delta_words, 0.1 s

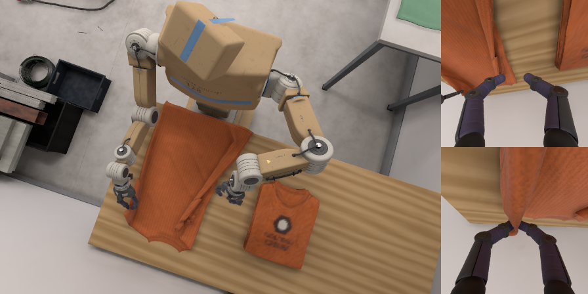R -409 1136 -160, -4 73 -69, 99 -6 -12, 1, tips 0 -6 147, 0 11 146. L 25 995 -103, -20 93 -31, 84 0 -54, 32, tips 0 25 146, 0 -24 146. Base. Camera 1216, 0 99 10, 100 0 0

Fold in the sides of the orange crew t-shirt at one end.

R right 19 up 11 near 7 ccw 2 close 1t500511495i500485494 L right 0 open 1t500501500i500500500 B500500500
